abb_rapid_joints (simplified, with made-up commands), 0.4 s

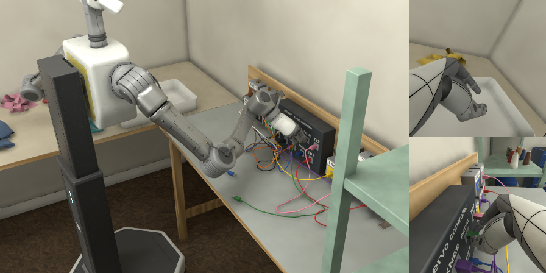R joints 25 39 -28 98 -6 -102 138, 668 -455 956, 60 -14 -79, -19 -98 2, 1, tips 17 38 133, 17 61 135, 7 49 68, -11 46 60. L joints -39 46 -13 140 -37 -57 151, 379 421 981, 83 -22 -50, -26 -97 0, 13, tips 15 -30 134, 16 -71 135, 7 -47 80, -11 -43 71. Torso joints 791. Base. Camera -465 -1556 1916, 45 73 -52, 84 -54 -4
T_ROB_R: MoveAbsJ [25.2,38.6,-28.3,98.3,-6.4,-102.4,137.8], v10, fine, tool0;
T_ROB_R: g_MoveTo 0.7;
T_ROB_R: Set_thumb [16.5,37.9,133.5];
T_ROB_R: Set_index [17.3,61.0,135.1];
T_ROB_R: Set_middle [7.1,48.6,67.8];
T_ROB_R: Set_ring [-10.8,46.2,60.1];
T_ROB_L: MoveAbsJ [-39.4,46.2,-13.3,139.9,-37.3,-57.1,150.7], v10, fine, tool0;
T_ROB_L: g_MoveTo 12.7;
T_ROB_L: Set_thumb [15.2,-30.1,133.9];
T_ROB_L: Set_index [16.4,-71.2,135.3];
T_ROB_L: Set_middle [7.0,-46.9,79.7];
T_ROB_L: Set_ring [-11.1,-43.4,71.4];
Set_torso [790.7];
Set_base [0.0,0.0,0.0];

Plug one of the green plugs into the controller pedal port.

T_ROB_R: MoveAbsJ [24.7,38.7,-28.0,99.0,-6.7,-102.5,137.7], v10, fine, tool0;
T_ROB_R: g_MoveTo 0.1;
T_ROB_R: Set_thumb [21.5,74.9,115.5];
T_ROB_R: Set_index [25.6,24.8,114.1];
T_ROB_R: Set_middle [7.1,48.1,68.1];
T_ROB_R: Set_ring [-10.7,46.1,60.3];
T_ROB_L: g_MoveTo 13.0;
T_ROB_L: Set_thumb [15.5,-30.0,133.9];
T_ROB_L: Set_index [16.7,-70.6,135.1];
T_ROB_L: Set_middle [6.2,-47.1,79.8];
T_ROB_L: Set_ring [-11.1,-43.1,70.8];
Set_base [0.1,0.0,0.0];
